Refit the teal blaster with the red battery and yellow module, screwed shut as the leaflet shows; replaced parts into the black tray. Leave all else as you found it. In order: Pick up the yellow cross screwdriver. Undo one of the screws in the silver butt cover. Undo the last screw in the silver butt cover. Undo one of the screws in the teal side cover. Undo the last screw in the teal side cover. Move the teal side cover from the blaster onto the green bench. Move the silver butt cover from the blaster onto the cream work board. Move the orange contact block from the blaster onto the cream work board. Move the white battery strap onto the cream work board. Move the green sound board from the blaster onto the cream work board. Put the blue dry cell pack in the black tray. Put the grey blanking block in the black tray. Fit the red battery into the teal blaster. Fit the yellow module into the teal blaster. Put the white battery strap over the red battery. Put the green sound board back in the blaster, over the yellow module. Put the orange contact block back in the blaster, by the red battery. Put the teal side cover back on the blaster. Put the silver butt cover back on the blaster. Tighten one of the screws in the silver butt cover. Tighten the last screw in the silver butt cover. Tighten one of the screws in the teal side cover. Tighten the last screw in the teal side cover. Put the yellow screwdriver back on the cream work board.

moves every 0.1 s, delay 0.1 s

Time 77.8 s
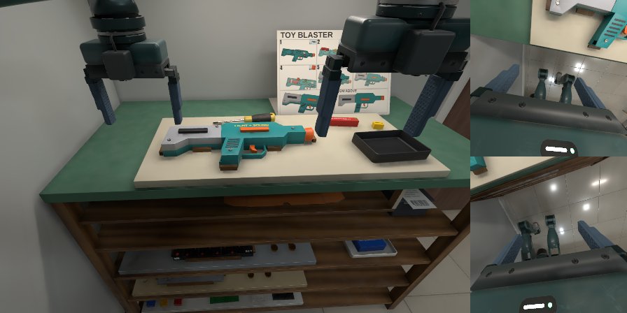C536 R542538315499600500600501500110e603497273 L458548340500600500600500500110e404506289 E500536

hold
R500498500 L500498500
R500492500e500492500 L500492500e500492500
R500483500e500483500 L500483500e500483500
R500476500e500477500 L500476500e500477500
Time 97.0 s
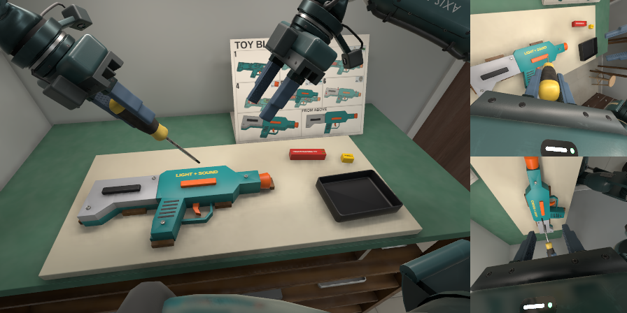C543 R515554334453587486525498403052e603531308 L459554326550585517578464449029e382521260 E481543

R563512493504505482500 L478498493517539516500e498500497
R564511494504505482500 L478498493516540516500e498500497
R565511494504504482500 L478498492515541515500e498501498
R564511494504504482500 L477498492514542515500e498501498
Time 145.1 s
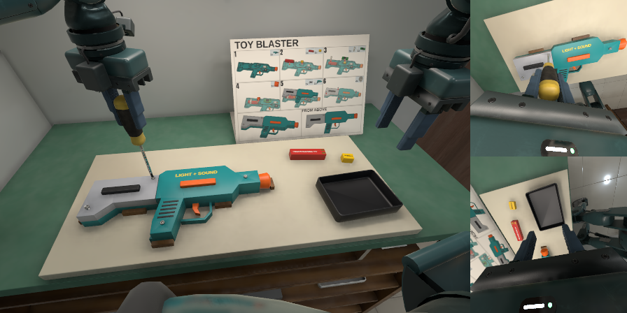C543 R568563328500600500512500401052e621537284 L451562336501600500586499449029e403518278 E481543

L500500500500561500500e500506502
L500500501501560500500
L500500500501560500500
L501500499500560501500e502503502
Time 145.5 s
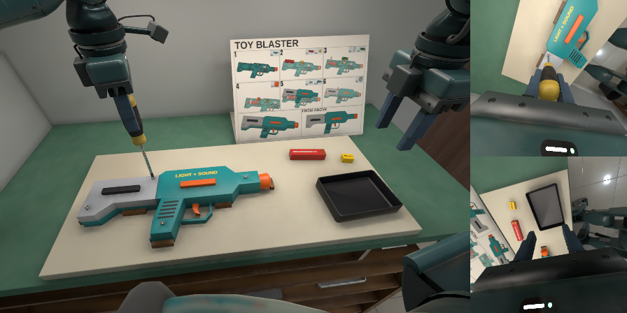C543 R568563328500600500512500401052e621537284 L451563336501600499526499404029e403520279 E481543

L501500500500560501500
L501499500500560500500
L500500499500559500500e499505501
L500500499500560500500
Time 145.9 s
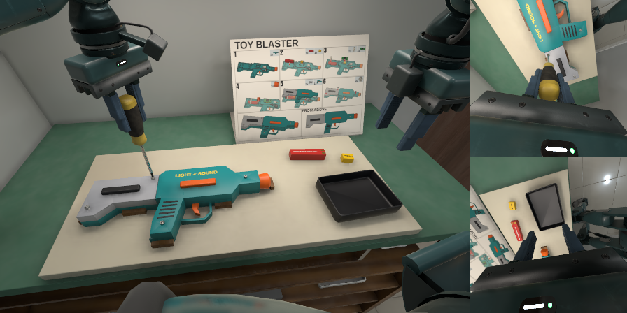C543 R568563328500600500512500401052e621537284 L451562336500600499443499418029e404522280 E481543

L500500499500560500500e499503500
L500501500500556500500
L500503500500536500500
L500505500500511500500
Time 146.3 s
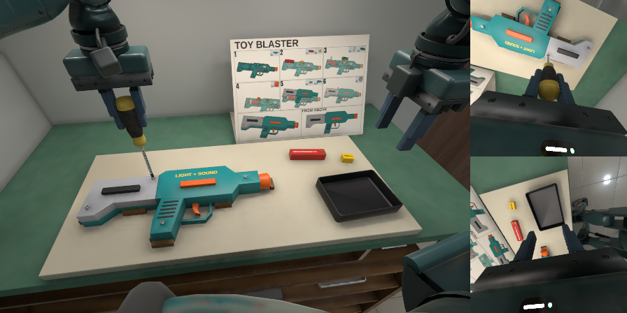C543 R568563328500600500512500401052e621537284 L451563336499600499400499496029e404524280 E481543

L500504500500483499500
L500504500500462499500e499498499
L500504501500447499500e500495499
L501504501500440500500e500496499
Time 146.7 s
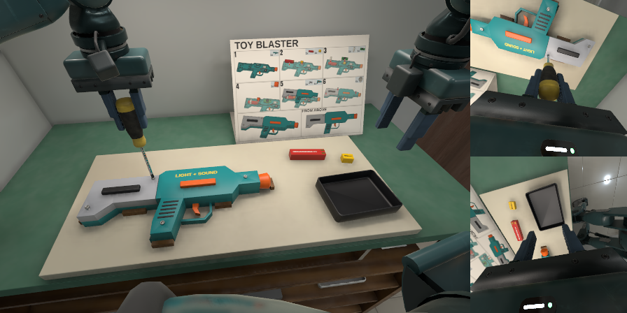C543 R568563328500600500512500401052e621537285 L451563336499600500406499466029e403523280 E481543

L500503501500439500500e500499500
L500503501500438500500
L500503501500437499500e499496498
L500503501500437499500
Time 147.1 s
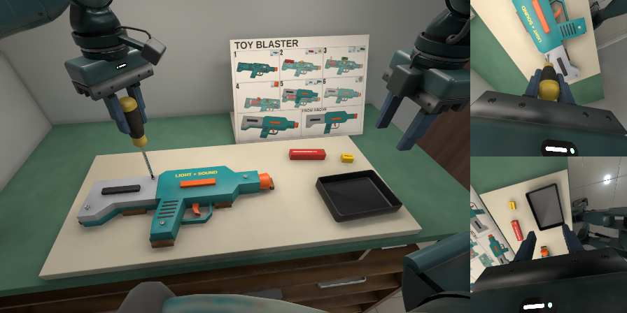C543 R568563328500600500512500401052e621537285 L451563336500600499455499410029e404523280 E481543

L500503501500438500500
L500503501500437500500e499495498
L499503500500437499500
L499503500500438499500e497494496
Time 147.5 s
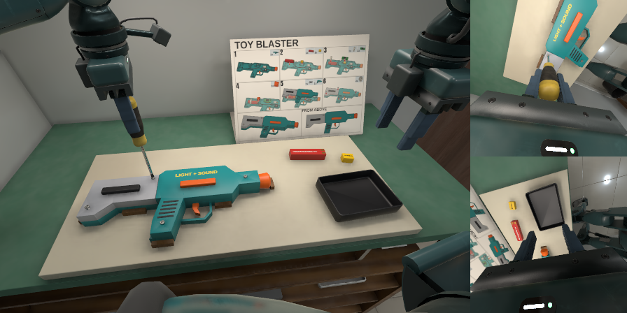C543 R568563328500600500512500401052e621537285 L451563336500600499552499415029e403520279 E481543

L499503500500438499500
L500503500500438500500
L500503500500437500500e501492498
L500503500499437499500
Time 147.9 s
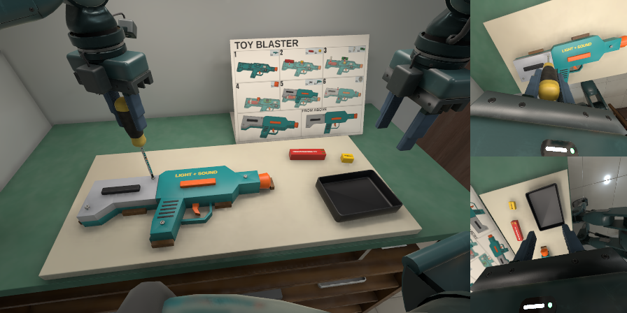C543 R568563328500600500512500401052e621537285 L451563336501600500597499476029e403518278 E481543

L500503500499438499500
L500503500500437499500e501491497
L500503500500437500500
L500503500500437499500
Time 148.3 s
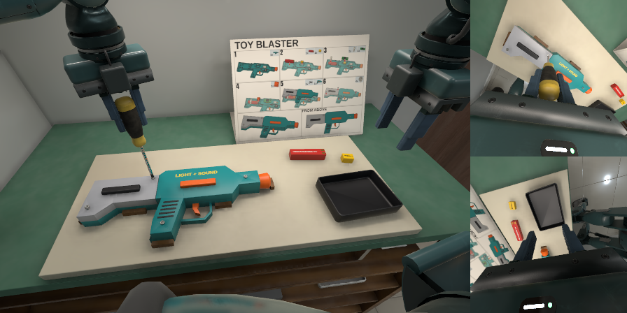C543 R568563328500600500512500401052e621537285 L451563336501600501580499560029e403514277 E481543

L500503500499437499500e503491498
L500502500500441499500
L501503500500463500500
L501503500500486500500
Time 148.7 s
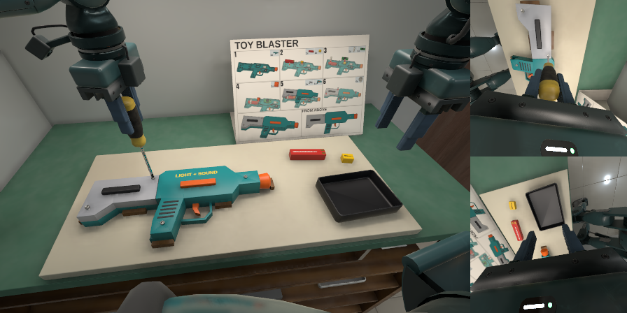C543 R568563328500600500512500401052e621537285 L451563336500600501497499600029e405510276 E481543

hold
L500503500500499499500
L500502500
L500499501
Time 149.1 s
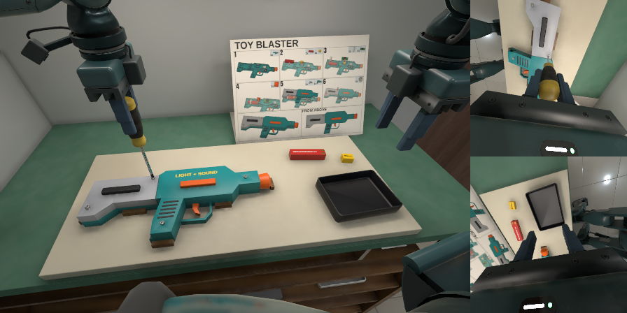C543 R568563328500600500512500401052e621537285 L451563336500600501492499600029e405510275 E481543

L501496501500503499500
L501496500500523500500
L500497500500546500500e498505501
L499500500500558500500
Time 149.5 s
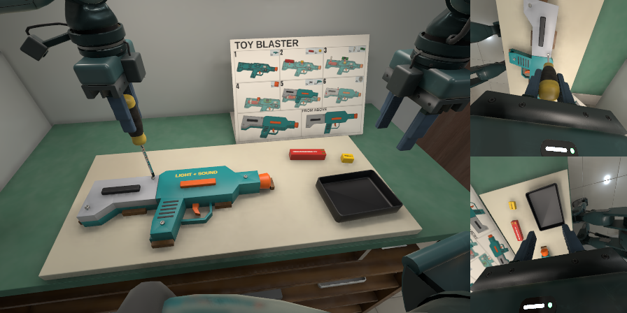C543 R568563328500600500512500401052e621537284 L451562336500600501505499600029e405510276 E481543

L499500500500559500500
L500500500500560500500e498509503
L500500501500560500500
L500500500500560501500e500506502
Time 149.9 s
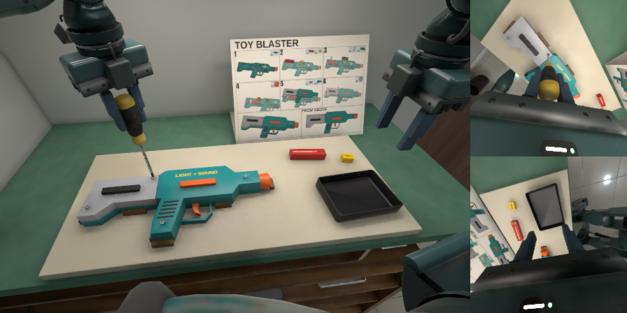C543 R568563328500600500512500401052e621537284 L451562336501600500579499562029e404514277 E481543

L500500500501560501500
L501500500500560500500
L500500500500560500500e500506503
L500500500500560500500
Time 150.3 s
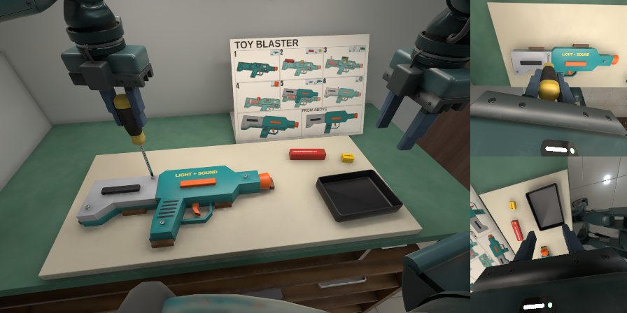C543 R568563328500600500512500401052e621537285 L451562336501600500595499468029e403518278 E481543

L500500500500560500500
L501500500500560500500e501505502
L501500500501560500500
L501499500501560500500
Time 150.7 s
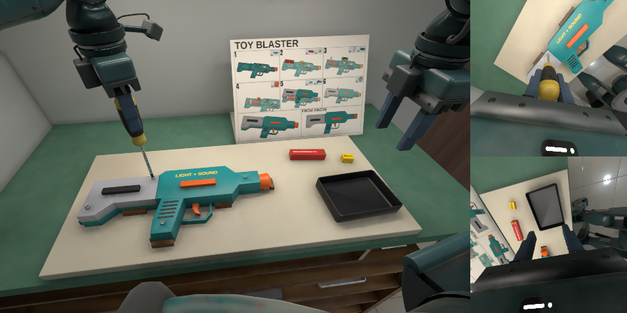C543 R568563328500600500512500401052e621537284 L451562336501600499547498412029e404520279 E481543

L500500500500559501500e501504501
L500500500500560501500
L500500500500560500500
L500500500500561500500e499504500
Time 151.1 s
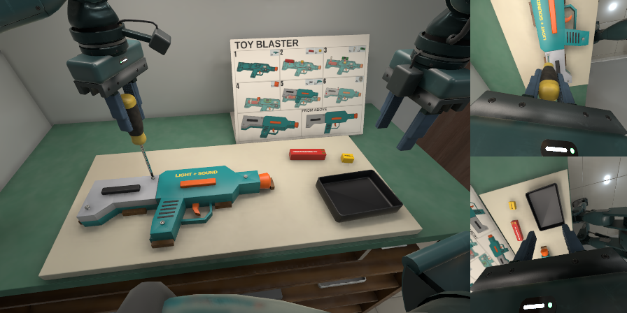C543 R568563328500600500512500401052e621537284 L451562336500600499463499407029e404522279 E481543

L500500500500560500500
L500500499500561500500
L500501499500557500500e499503500
L500503500500536500500
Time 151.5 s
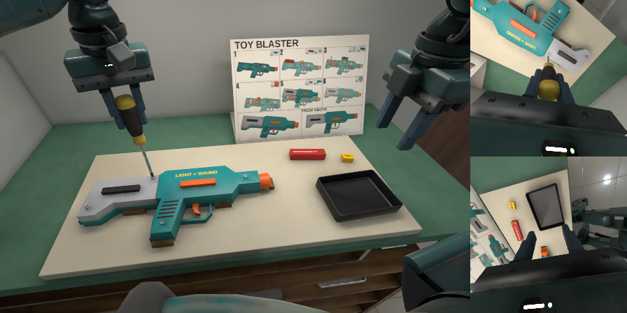C543 R568563328500600500512500401052e621537284 L451562336499600499402499480029e404524280 E481543

L500505500500510500500
L501504500500483500500
L501504500500462499500
L500503500500448499500e499497499
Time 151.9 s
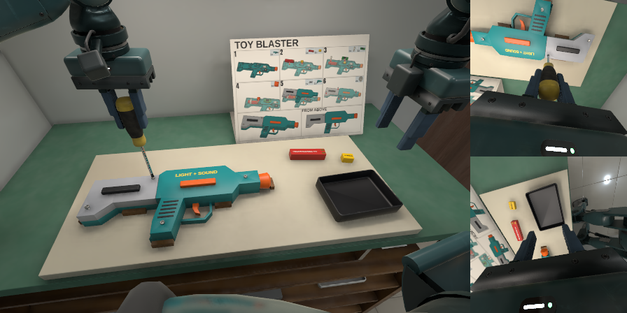C543 R568563328500600500512500401052e621537285 L451563336499600500401499484029e404524280 E481543

L500503501500441499500
L500503501500438499500
L501503501500438500500e500497499
L500503501500437500500
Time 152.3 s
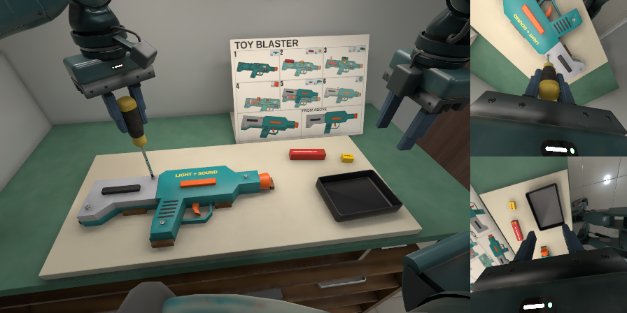C543 R568563328500600500512500401052e621537285 L451563336500600499446499416029e404522280 E481543

L500503501500437499500e499495498
L500503501500438499500
L500503501500437499500
L500502501500437499500e499494498
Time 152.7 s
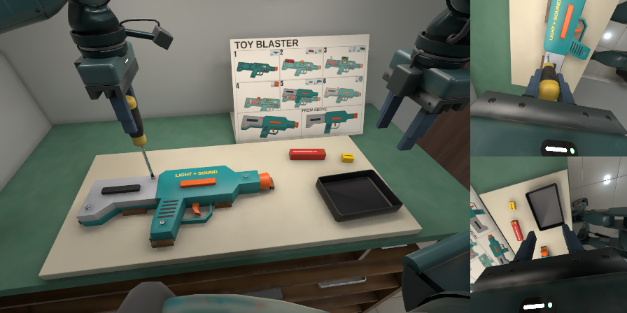C543 R568563328500600500512500401052e621537285 L451563336500600499521499402029e403521279 E481543

L499502500500438499500
L500502500500438499500
L500502500500438500500e499494497
L500502500500437500500
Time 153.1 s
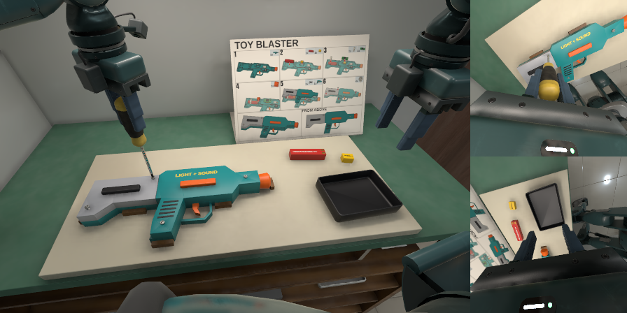C543 R568563328500600500512500401052e621537285 L451563336501600500589499455029e403519278 E481543

L500502500500438499500
L499502500500438499500e500492497
L500502500500438499500
L500502500499439499500
